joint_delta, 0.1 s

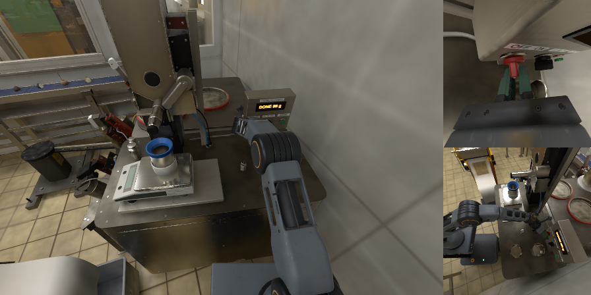R joints -9 54 69 -73 36 39, 756 -1 133, 67 -47 -58, 10 -71 70, 11. Torso joints 519. Base. Camera 23 166 701, 72 0 -69, 0 -100 0

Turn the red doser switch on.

R502503496501499498496 B500500500
